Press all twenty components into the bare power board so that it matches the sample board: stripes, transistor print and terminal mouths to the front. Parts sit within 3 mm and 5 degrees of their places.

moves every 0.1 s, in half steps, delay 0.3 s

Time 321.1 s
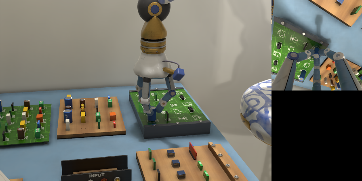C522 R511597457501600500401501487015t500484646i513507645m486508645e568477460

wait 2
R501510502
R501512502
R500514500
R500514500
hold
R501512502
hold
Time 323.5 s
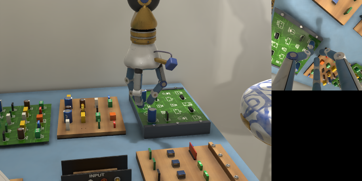C522 R503592457502600500404502474019t500483646i515508646m485509646e567477461

R424530494499464503500
R455526497499478503500
R481518499499490503500
R495508498
R497502499
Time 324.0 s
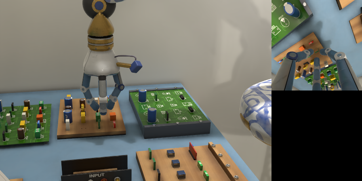C522 R479596455501600500421501439021t500481646i516509646m484509646e550491462

R500500500501500502500
hold
R500500500
hold
hold
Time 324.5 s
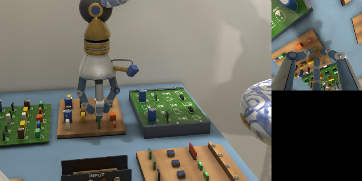C522 R478598455500600500422500437022t500481646i516510646m484509646e548493462

hold
Rt500504500i497498500m503498500
R500502500t500503499i495497498m504497498
R500506500t500501500i499499500m501499500
R500512500t500502499i498499499m502499499
R501520502t500507497i492495496m509495496e493508492
R501526502t500499500i500500501m500501500
R500526500t500503499i495497498m505497498
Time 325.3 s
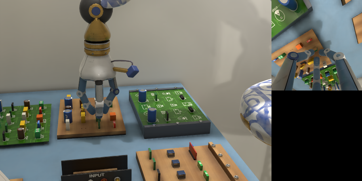C522 R478598455500600500422500437015t500484646i513508646m487507645e548494462

R500522500t500497503i503502503m497502503
R500514500t500501502i499499502m500500503
R500508500t500502501i499500502m500500502
Rt500505500i496498500m503498500
Rt500505500i495497500m505497500
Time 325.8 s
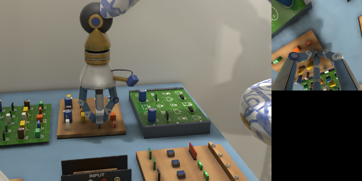C522 R478604455500600500422500437007t500487645i509505645m491505644e546496461

Rt500505500
Rt500503498i496497497m504497497
Rt500508495i489493492m511493492
Rt500514491i482490486m518490486
Rm518490487
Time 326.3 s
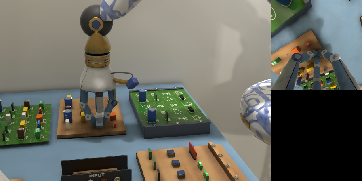C522 R478605455500600500422500437004t500490647i508505648m491505648e545497461

Rm517490488
hold
Ri484491489
R500496500
R500476500500502500500
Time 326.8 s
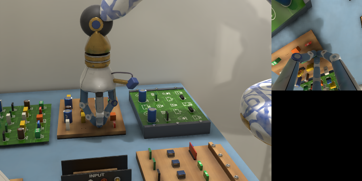C522 R478606455500600500422500437000t500491646i506503645m493505646e545497461

R504454503500508500500
R515440506500528500500
R524438510499552498500
R535458515499576498500
R543482515497592499500
R546496518497600499500
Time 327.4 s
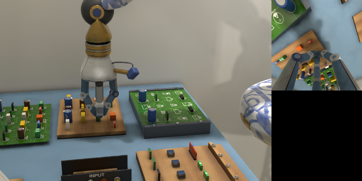C522 R479597456499600500417500445000t500491646i506503645m493505646e549492461

R546500518498600496500
R545500519498600496500m516489488
R546500518498602496500
R546500518498602496500
R546502518498602496500
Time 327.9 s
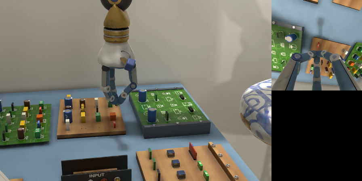C522 R490592460500600499403500523000t500491646i506503645m493505646e558484458

R546500518498600496500e527488478
R546500518498600496500e527488478
R546500518500600496500
R546500521500602496500
R545502519500602496500
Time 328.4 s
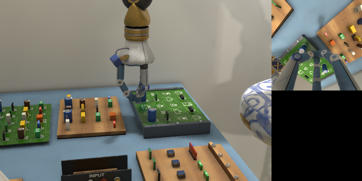C522 R502592465500600497460503592000t500491646i506503645m493504646e566480454

R544506517499598494500
R540520515499584494500
R532530512500568496500
R518526508501542497500
R508516502500518500500
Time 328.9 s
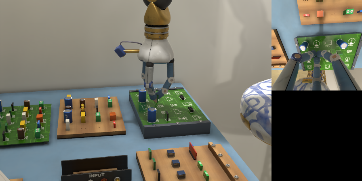C522 R514592469500600496550503587000t500491646i506503645m493504646e572477450

hold
R500502500
R500500500502500499500
Rt500514492i484492490m516488488
R500500500500500500500
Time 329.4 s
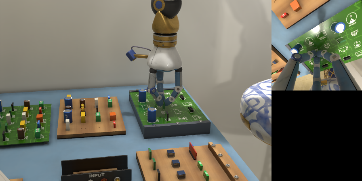C522 R519598471500600496576503565000t500491646i506503645m493504646e571478448

hold
hold
hold
hold
hold
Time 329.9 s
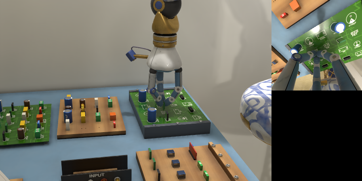C522 R519598471501600496576502565000t500491646i506504646m493504646e571478448

R498500501
R498504501
R500506500
R500508500
R500508500
R500508500
R500508500
R500508500
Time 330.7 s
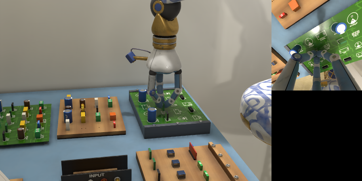C522 R519599471501600496576502565000t500491646i506504646m493504646e570479448

hold
hold
hold
hold
R502508499
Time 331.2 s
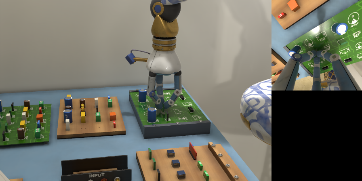C522 R518600471501600496576502565000t500491646i506504646m493504646e569479448

R502512499
R500514500
R499514498
hold
hold
hold
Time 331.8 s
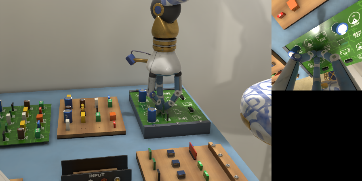C522 R519601471500600496576502565000t500491646i506504646m493504646e568480448

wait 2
R500506500t500507497i492495496m508493495
R500504500t500499500i499500500m501500500
R500502500i501500500m499500500
R502498499t500499500i501501500m499501500
R502482499t500498499i502501499m499501499
R497468499500498500500t500501499i499500499m501499499
R480466497500492500500t500496500i505503500m496502500
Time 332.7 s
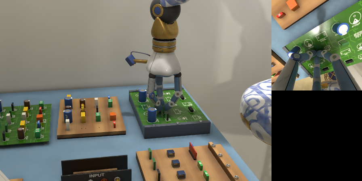C522 R518601471501600496576502565003t500489646i507504646m491506646e568480448

R456476495500486500500t500490501i510506501m491504501
R427488492502476499500i510505501m491505501
R402496488501466502500
R389500488502460504500i504502500
R386500488502460504500i502501500
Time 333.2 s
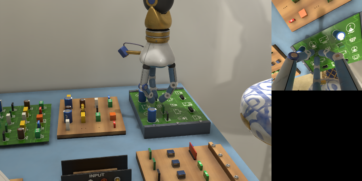C522 R512595470501600496571502570018t500482646i514508646m486508646e570479448

R385500486502460504500
R385500486502460504500
R385500486502460504500
R388500487500460504500
R400508489499464503500
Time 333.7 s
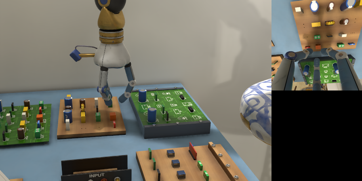C522 R483594467501600499542501591027t500479646i519511646m482511646e553492447

R421514493499472503500
R454516496499484503500
R480510497
R493504499499498503500
hold
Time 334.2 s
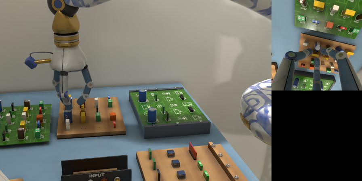C522 R458596464501600500513500599027t500479646i519511646m482511646e537513454

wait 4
R500500500
hold
hold
R500506500
R500514500
R500520500
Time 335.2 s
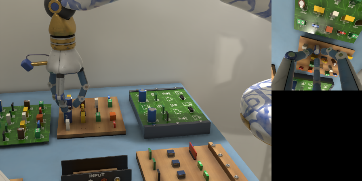C522 R457598464500600500511500599027t500479646i519511646m482511646e535516455

R500520500t500502500i498499500m502499500
R500516500t500504500i496498500m504497500
R500510500t500504500
Rt500504500i496498500m504497500
Rt500502499i496498498m504498498
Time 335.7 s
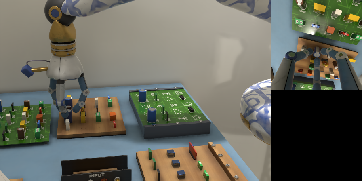C522 R457602464500600500511500599025t500480646i518510646m482510647e534517455

Rt500508496i489493494m512493494
Rt500514492i482489488m519489488
Rt500516492i480489488m520489487
Rt500515492
hold
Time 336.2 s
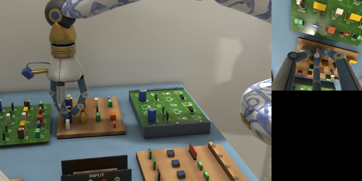C522 R457603464500600500511500599017t500483646i515508646m486508646e534518455

hold
R501476502500498500500t500514493
R504452500500492500500
R517436502500472500500
R531438503500448500500e531442494
R546458504500422500500t500515492i480489487m520489487
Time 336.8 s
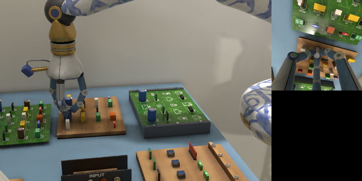C522 R457599464500600500510500600016t500484645i514508645m486508646e535517455

R557482503502406499500t500516491i479488486m522488486
R559494504502398499500
R559498504502396499500
R560500506502396499500
R560500506502398499500
